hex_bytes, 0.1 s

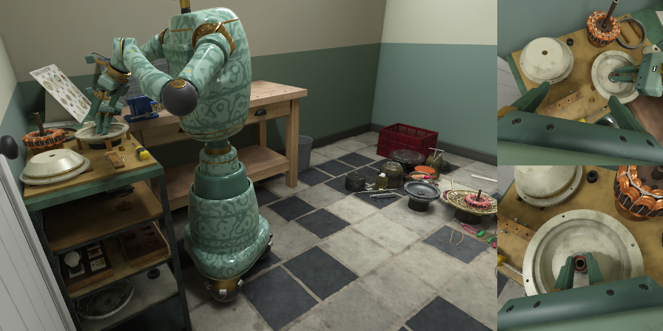R -590 351 1138, -19 84 -51, -94 -1 34, 22. L -491 226 993, -57 82 7, 11 0 99, 110. Base. Camera 1237, -2 42 91, 100 5 0

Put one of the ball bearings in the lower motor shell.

84583178D7FE7FE810C5A8017FD804800800800000800800800
